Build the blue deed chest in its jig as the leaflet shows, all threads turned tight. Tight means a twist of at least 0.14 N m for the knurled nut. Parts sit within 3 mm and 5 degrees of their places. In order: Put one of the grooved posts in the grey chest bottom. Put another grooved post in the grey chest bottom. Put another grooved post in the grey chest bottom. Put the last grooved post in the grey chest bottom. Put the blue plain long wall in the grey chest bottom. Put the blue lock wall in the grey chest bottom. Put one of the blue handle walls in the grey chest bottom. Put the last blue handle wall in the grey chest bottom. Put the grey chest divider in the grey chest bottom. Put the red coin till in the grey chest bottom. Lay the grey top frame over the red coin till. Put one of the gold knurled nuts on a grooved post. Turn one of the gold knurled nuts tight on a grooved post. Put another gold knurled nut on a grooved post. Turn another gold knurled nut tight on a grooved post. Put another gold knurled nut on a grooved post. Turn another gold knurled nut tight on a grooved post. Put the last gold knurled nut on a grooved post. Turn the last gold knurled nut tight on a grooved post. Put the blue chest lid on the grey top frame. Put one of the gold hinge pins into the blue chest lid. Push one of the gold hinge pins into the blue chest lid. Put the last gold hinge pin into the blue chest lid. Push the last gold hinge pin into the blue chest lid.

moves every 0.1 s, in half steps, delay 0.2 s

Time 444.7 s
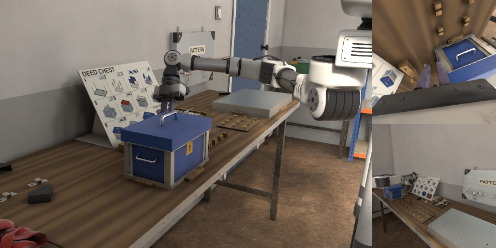C516 R489587548493585447586478454017e581543560

R499500498
R498498494
R495498491
R494498490
R494498490
R495498491
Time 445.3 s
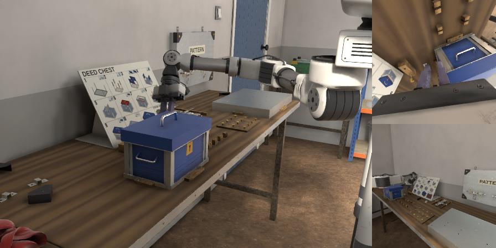C516 R488587547493585447586479454017e581543560

R495498491
R494500490
R494500490
R497498490
R497498490
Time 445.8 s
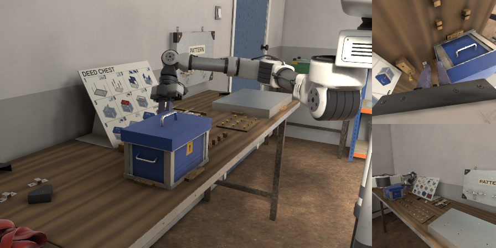C516 R486587544493585447586479454017e580543559

R495498491
R494500490
R494500490e499496498
R494498490e496492498
R495498491
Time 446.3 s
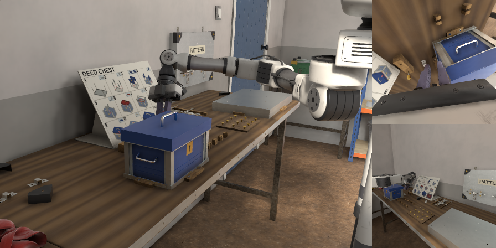C516 R485586541493585447586479454017e579543559

R495498491
R496498493
R498500494
R496500495
R496500495
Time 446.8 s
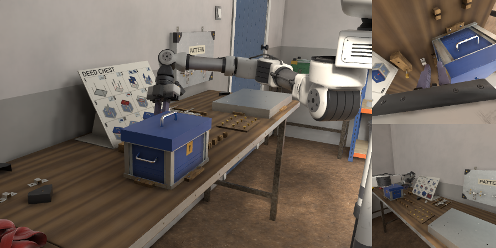C516 R484586539493585447586479454017e578542559

R498498494
R498498494
hold
R500500500
hold
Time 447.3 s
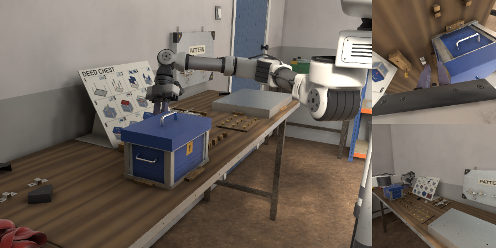C516 R483586538493585447586479454017e577542559

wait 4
R503496516
R503492531
R500492534503506500500
R496496527507516496500
R490500519516536491500e511470501
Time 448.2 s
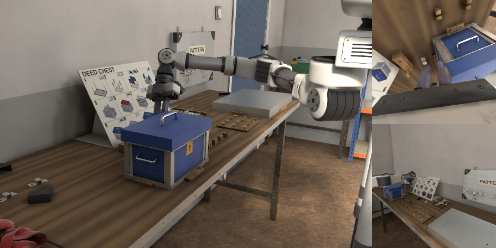C516 R483585542492585447586479453017e578542559

R483504514524556485500e514454498
R479506513526572478500e501440492
R478508511525582471500e480434483
R480508507520586465500e460436474
R481506503514586461500e443446467
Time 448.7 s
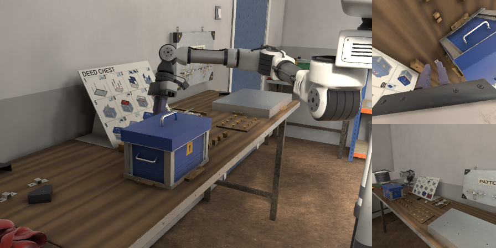C516 R480586547486594470551481416017e578529557

R484506500509586458500e430466465
R485506497503586458500e425486464
R484506493495588460500e425504467
R482506489488588461500e432520469
R481506487480586462500e440536472
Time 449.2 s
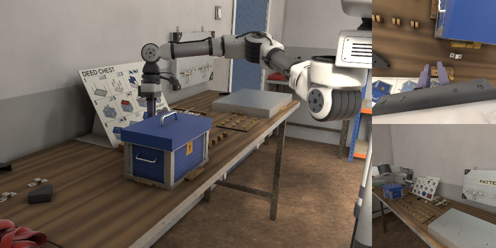C516 R475587547506598483468486406017e559522548

R478504487474584467500e449542480
R476502487468586472500e468544490
R471502485465586477500e491544502
R469504485463584484500e518546521
R466502487460586490500e552566542
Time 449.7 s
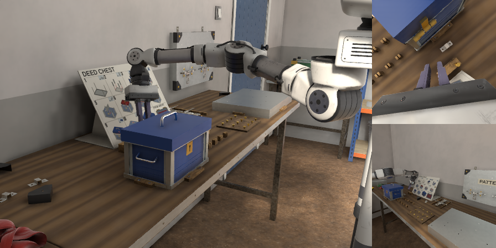C516 R469588544511587452407491464017e548533544

R464500489456586498500e579576556
R461498494458584507500
R463494497465576511500
R470492499471564512500e593566532
R479494500479546513500e569554520
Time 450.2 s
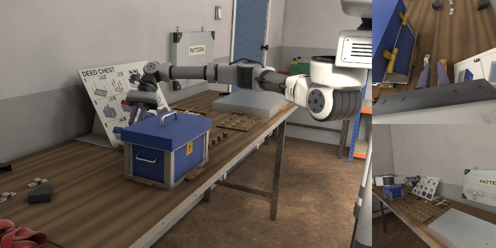C516 R459588541466563430409497542017e568549556

R484498500488530510500
R493498501494516505500
hold
hold
hold
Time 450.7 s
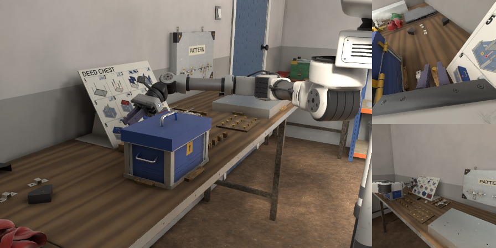C516 R455587541440550437427500569017e579556559

R498518488500500500512
R495536478499500498500
R489542478
R487534482
R492520491
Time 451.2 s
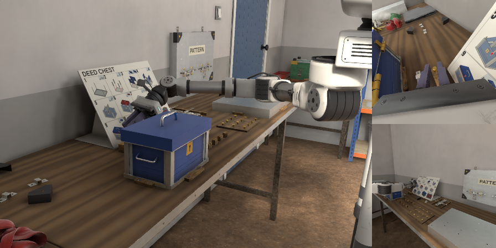C516 R454592538441550437427501569017e578560558

hold
hold
R500500500
hold
hold
R500500500498500501470
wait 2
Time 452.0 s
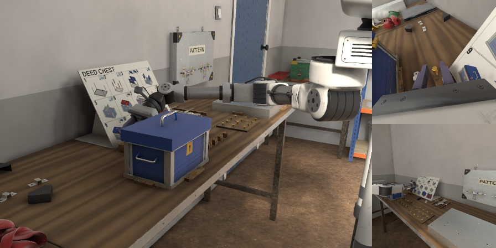C516 R452596536441550437427500569029e577562558

hold
hold
hold
R500490500
R500472500
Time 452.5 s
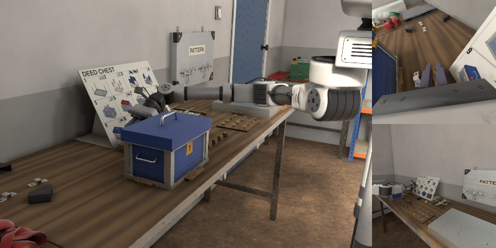C516 R452596536440549436427501569011e577562558

R500454500e497464505
R500442500e497460505
R500434494505498496500
R502428480511498491500
R500430460518496482500
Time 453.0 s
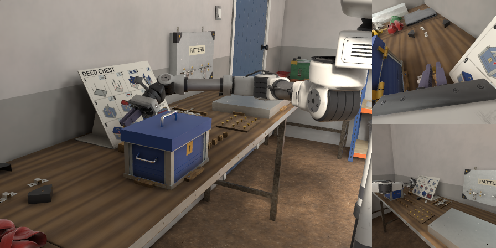C516 R452584536441551437427501568011e577553559

R499444440529492473500
R497458429538490468500e448372463
R500470426541490465500e439378450
R502478425544492465500e433416446
R502484425544492465500e426450444
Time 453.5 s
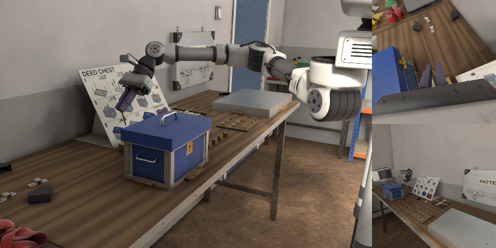C516 R452570520462579452422501563011e566524551

R500484426542492467500e418464438
R500484426544490468500e412478431
R499484425547490468500e410478416
R499484425547490468500e413462398
R500486426547490468500e418462386
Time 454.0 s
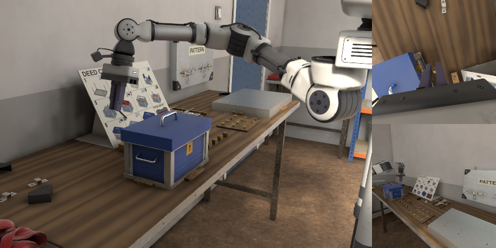C516 R453565500492599488417500556011e544515533

R500494426548492470500e423480379
R499508428548492473500
R498526430545490475500
R499546443537492479500
R499564462525494486500
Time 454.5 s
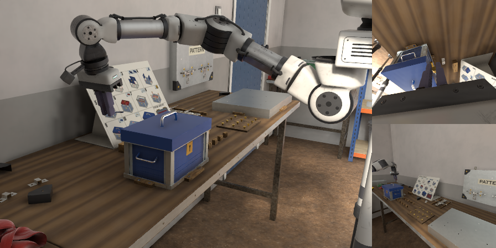C516 R453566480518593532413500549011e524512502

R499564480513496494500
R500550494e488518489
R502530499500500500500e495508497
hold
R499502498500500500500
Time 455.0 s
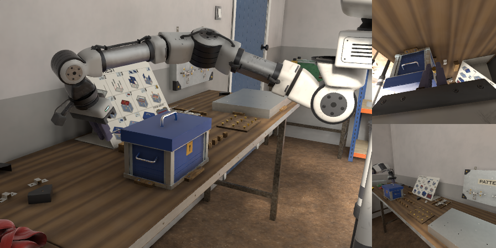C516 R453580475523587544412500547011e518519493

R500500500
hold
hold
hold
hold
R501504502
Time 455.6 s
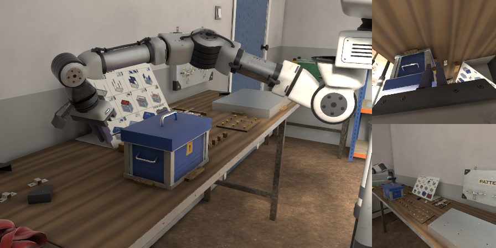C516 R453580475523587544412500547011e518519493

R501506504
R502508506
R504508505
R504508505
R504508505499502498500
R504508505
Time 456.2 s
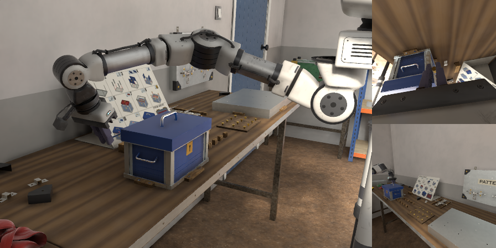C516 R454582476523587544412500547011e518520495

R504508505
R504508505
R502508506
R502508506
R504508505
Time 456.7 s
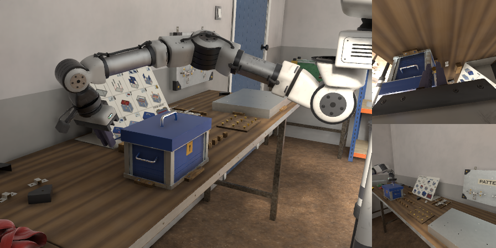C516 R455584477524587544412501547011e518521497

R504504505
R504500507
R505500509
R505500509
R505500509
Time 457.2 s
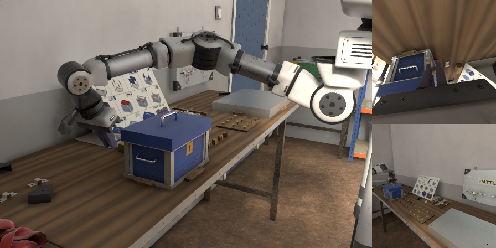C516 R456585479524587544412501548011e519520499

R505500509
R505500509
R505500509
R505500509
R504500507
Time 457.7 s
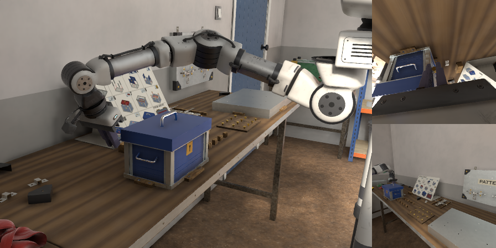C516 R457585481524587544412501548011e520520501

hold
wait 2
R500500500500500500510
R500500500500500500507
hold
hold
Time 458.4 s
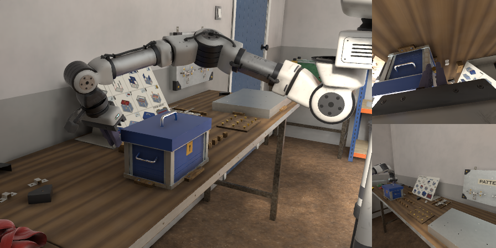C516 R458585482524587544412501548011e521520502

hold
hold
R496500493
R489500481
R485502479499500496500
R486504486495500491500
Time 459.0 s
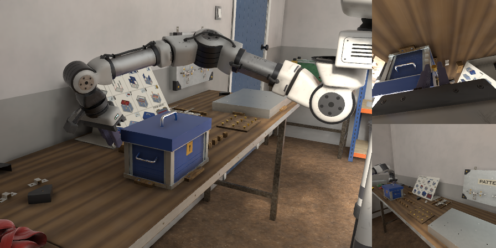C516 R457585480524587544412501548018e520520500

R489506496491500487500
R490506503490500482500e485526473
R490508506490500482500e484526469
R491506505493500485500
R493504504495500488500
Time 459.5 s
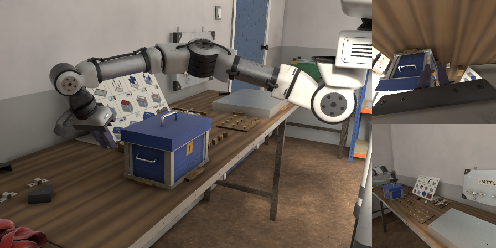C516 R453587479536586537413516547018e515527493

hold
hold
hold
hold
hold
R501500502
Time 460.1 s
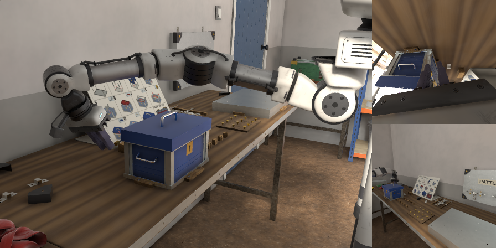C516 R452587480540585535414521547018e514530490

R504500505
R504500507
R505500509
R506498510
R506498510
R505498509
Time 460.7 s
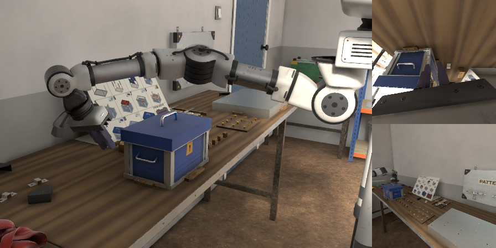C516 R453587481540585535414521547018e515529492

R505498509
R506498510
R506498510
R503498510
R503498510
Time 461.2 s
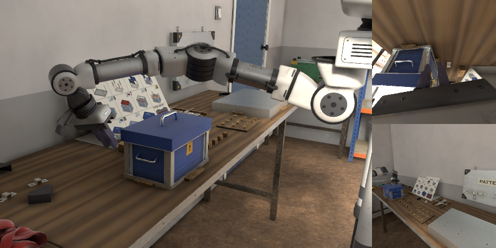C516 R455587484540585535414521547018e516528496

R505500509
R505500509
R505498509
R506498510
R506498510
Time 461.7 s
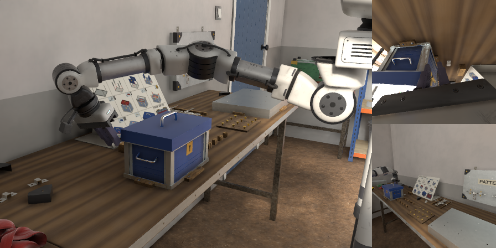C516 R456586487540585535414521547018e517527499

R505500509
R502500506
R502500506
R504498505
R504498505
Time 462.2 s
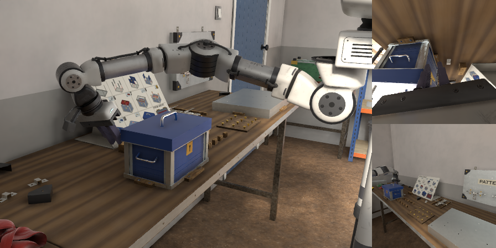C516 R457586489540585535414521547018e518526501

R504500507
R500500500
hold
hold
hold
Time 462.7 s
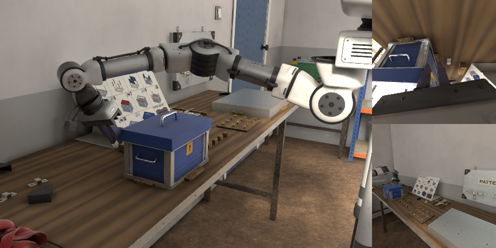C516 R458586489540585535414521547018e518526501

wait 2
R487496490500500500532
R473490481
R475482480
R484468485
R491436487e499464462
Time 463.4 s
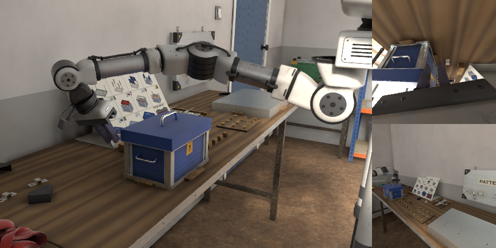C516 R454584486540585535414521547018e516528495

R499410483e508432451
R515400484e521418469
R532410491e532420494
R536436499e532436510
R528462499
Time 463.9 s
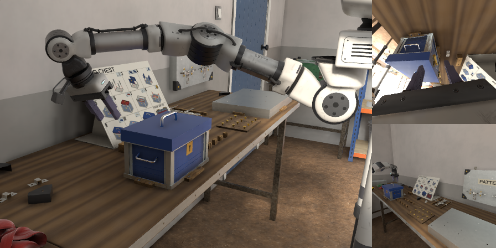C516 R456562482539585535414521546050e520511488

R517484499
hold
hold
hold
hold
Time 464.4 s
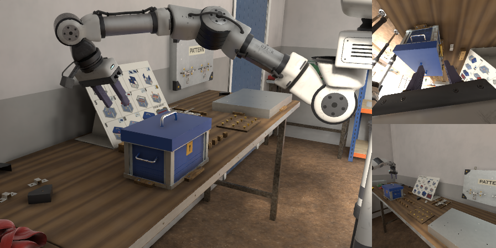C516 R460557482540585535414521547050e523506490

hold
hold
hold
hold
hold
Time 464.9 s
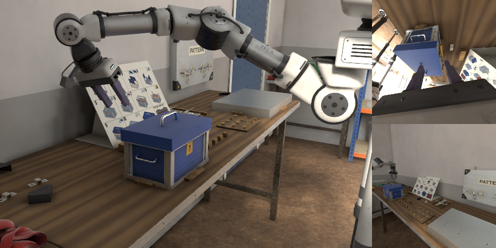C516 R460557482540585535414521547050e523506490

hold
hold
hold
hold
hold
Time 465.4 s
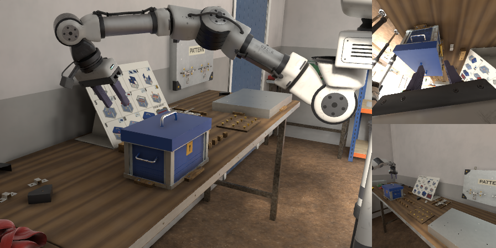C516 R460557482540585535414521547050e523506490

done
